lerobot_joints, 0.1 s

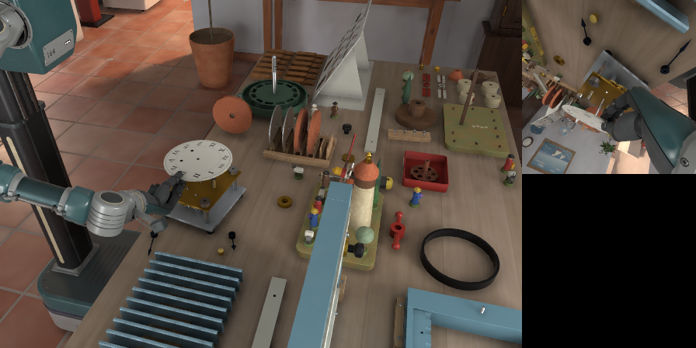R joints 46 65 -65 76 147 -64 82, 539 -234 952, 21 95 22, 1 22 -98, 0, tips 15 41 124, 24 52 126, 6 53 124, -10 43 56, -22 42 51. Torso joints 732. Base. Camera 952 -995 1622, -21 76 -62, 97 25 -2
{"j1.pos": 45.7, "j2.pos": 64.8, "j3.pos": -64.7, "j4.pos": 75.8, "j5.pos": 147.5, "j6.pos": -64.3, "j7.pos": 81.7, "grip.pos": 0, "thumb_x.pos": 15.0, "thumb_y.pos": 41.2, "thumb_z.pos": 124.2, "index_x.pos": 23.6, "index_y.pos": 52.3, "index_z.pos": 125.7, "middle_x.pos": 6.3, "middle_y.pos": 53.3, "middle_z.pos": 124.5, "ring_x.pos": -9.9, "ring_y.pos": 43.1, "ring_z.pos": 55.8, "little_x.pos": -21.8, "little_y.pos": 41.6, "little_z.pos": 50.5, "t1.pos": 731.6, "forward.pos": 0.0, "left.pos": 0.0, "turn_left.pos": 0.0}

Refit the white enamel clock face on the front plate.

{"j1.pos": 45.1, "j2.pos": 64.3, "j3.pos": -64.6, "j4.pos": 75.1, "j5.pos": 147.8, "j6.pos": -64.5, "j7.pos": 80.8, "grip.pos": 0, "thumb_x.pos": 23.4, "thumb_y.pos": 87.7, "thumb_z.pos": 90.8, "index_x.pos": 16.1, "index_y.pos": 25.8, "index_z.pos": 110.4, "middle_x.pos": 4.1, "middle_y.pos": 31.4, "middle_z.pos": 109.6, "ring_x.pos": -10.1, "ring_y.pos": 42.5, "ring_z.pos": 56.0, "little_x.pos": -21.1, "little_y.pos": 40.8, "little_z.pos": 51.0, "t1.pos": 731.6, "forward.pos": 0.0, "left.pos": -0.1, "turn_left.pos": 0.0}
